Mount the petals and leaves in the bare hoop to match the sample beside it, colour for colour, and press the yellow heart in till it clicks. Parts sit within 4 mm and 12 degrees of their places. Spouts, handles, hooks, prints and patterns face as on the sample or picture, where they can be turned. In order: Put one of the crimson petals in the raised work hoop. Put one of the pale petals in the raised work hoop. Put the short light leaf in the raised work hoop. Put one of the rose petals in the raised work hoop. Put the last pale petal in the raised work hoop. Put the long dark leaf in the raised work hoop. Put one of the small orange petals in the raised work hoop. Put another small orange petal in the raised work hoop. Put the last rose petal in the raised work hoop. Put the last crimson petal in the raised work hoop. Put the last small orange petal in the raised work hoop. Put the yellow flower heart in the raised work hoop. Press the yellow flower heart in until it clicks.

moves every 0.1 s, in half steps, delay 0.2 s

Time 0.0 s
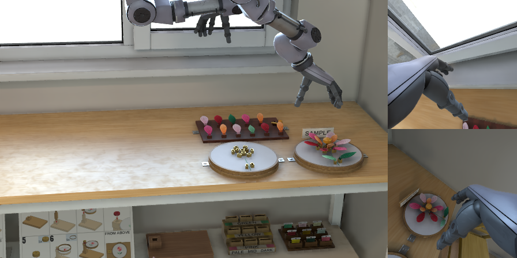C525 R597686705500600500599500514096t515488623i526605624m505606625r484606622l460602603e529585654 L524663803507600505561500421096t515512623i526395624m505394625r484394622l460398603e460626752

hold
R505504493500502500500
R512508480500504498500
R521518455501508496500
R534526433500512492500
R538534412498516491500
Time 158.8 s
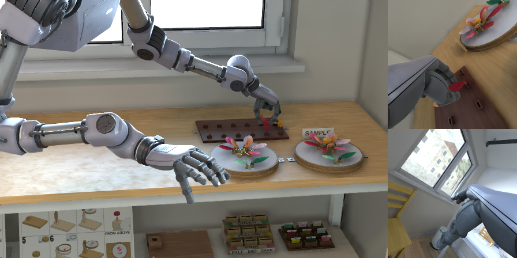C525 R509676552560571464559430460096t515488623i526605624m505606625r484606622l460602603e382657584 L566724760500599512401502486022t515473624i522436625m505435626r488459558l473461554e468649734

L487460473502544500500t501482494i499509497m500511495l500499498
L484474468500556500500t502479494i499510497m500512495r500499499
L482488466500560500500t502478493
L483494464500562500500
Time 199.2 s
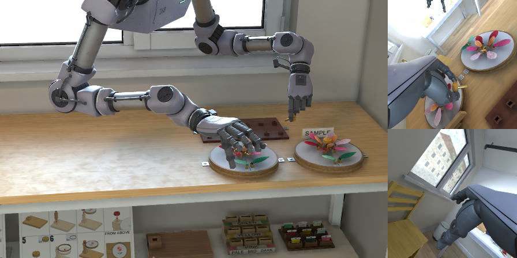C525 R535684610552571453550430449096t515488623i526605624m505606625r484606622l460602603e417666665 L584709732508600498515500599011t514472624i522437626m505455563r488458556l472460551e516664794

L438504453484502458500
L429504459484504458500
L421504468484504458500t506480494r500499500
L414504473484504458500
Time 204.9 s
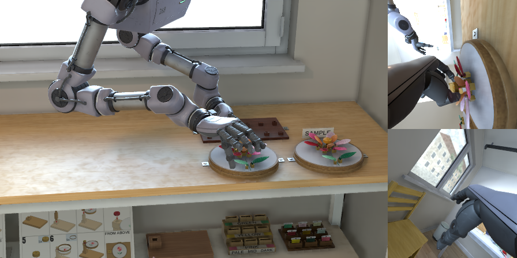C525 R535685610552571453550430449096t515488623i526605624m505606625r484606622l460602603e417666665 L542722712579552467529516594015t515475624i522434626m505455563r488457556l472460551e451654780

L505480505507500518500t500502500m500500506r500501505l501502505
L511486508513500529500m500500506r500501505l501502506
L514492513518500540500m500500506r500501505l500501504
L517494516520498545500t500499500m500501505r500501505l500500503
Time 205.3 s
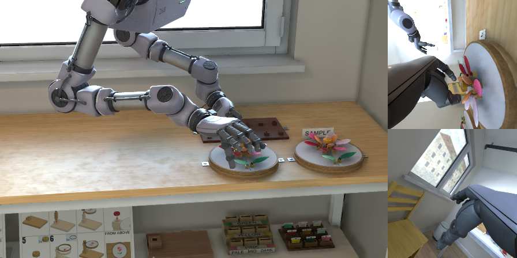C525 R535685610552571453550430449096t515488623i526605624m505606625r484606622l460602603e417666665 L542718712575558468528516595021t515479625i523430626m505456567r488458559l473462554e449652778

L517498518520498545500r500501504
L513500515517498538500l500500501
L508500510511498527500
L505500505507498516500
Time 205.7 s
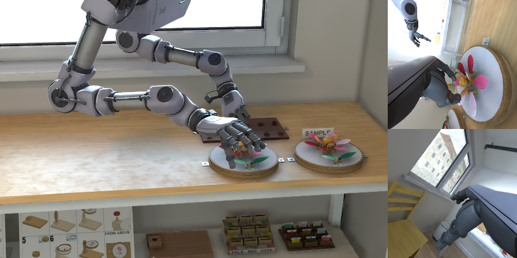C525 R535685610552571453550430449096t515488623i526605624m505606625r484606622l460602603e417666665 L544717716555580477524511596020t515478625i523429626m505457574r489459565l473462559e453657774

hold
hold
hold
hold
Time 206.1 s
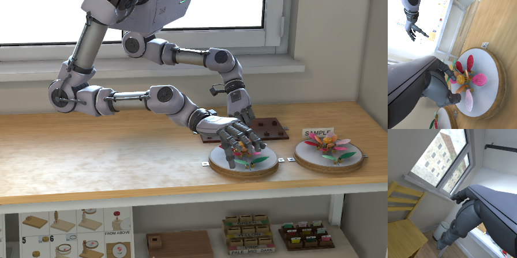C525 R535685610552571453550430449096t515488623i526605624m505606625r484606622l460602603e417666665 L545718717544588483522508597020t515478625i523429626m505457574r489460566l473462559e457660773

hold
L500502500
L500504500
L500506500
L500504500500500502500
L500504500
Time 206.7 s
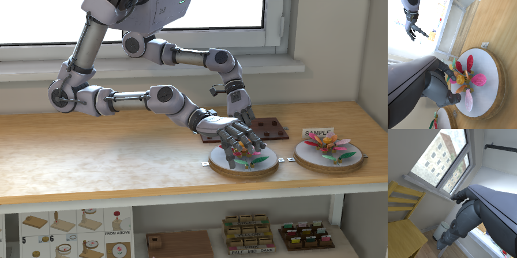C525 R535685610552571453550430449096t515488623i526605624m505606625r484606622l460602603e417666665 L545718717544588483522508597020t515478625i523429626m505457574r489460566l473462559e457660773

hold
L498504500
L498506502
L498508502
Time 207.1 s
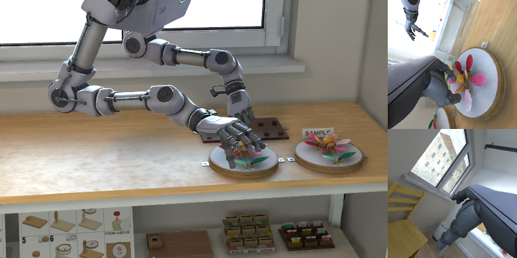C525 R535685610552571453550430449096t515488623i526605624m505606625r484606622l460602603e417666665 L545719717543588482521509597020t515478625i523429626m505457574r489460566l473462559e457660773

L500510502
L497514504
L497516504
L497518504
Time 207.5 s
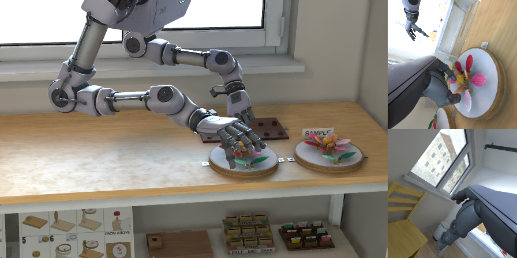C525 R535685610552571453550430449096t515488623i526605624m505606625r484606622l460602603e417666665 L545719717544588482521510597019t515478625i523430626m505457574r489460566l473462559e458660774

L497518504i500500499
hold
hold
Li500501501
